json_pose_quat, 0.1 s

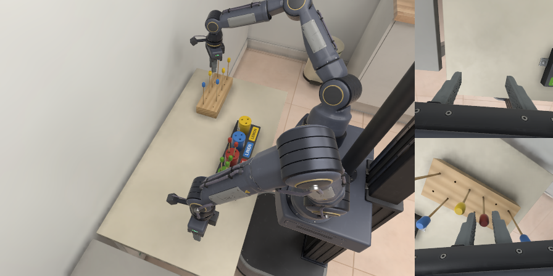R 576 -349 169, 0 0 -100, 57 -82 -1, 25. L 360 343 147, 0 0 -100, 0 -100 0, 70. Base. Camera 252 635 1023, 19 -56 -80, -94 -35 2
{"right": {"position": [0.576, -0.349, 0.169], "rotation": [0.003, -0.955, -0.298, 0.000], "gripper": 0.025}, "left": {"position": [0.360, 0.343, 0.147], "rotation": [0.000, -1.000, -0.001, 0.000], "gripper": 0.070}, "base": [0.000, 0.000, 0.000]}

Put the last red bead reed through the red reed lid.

{"right": {"position": [0.576, -0.348, 0.169], "gripper": 0.010}, "left": {"rotation": [-0.001, -1.000, -0.001, 0.000]}}
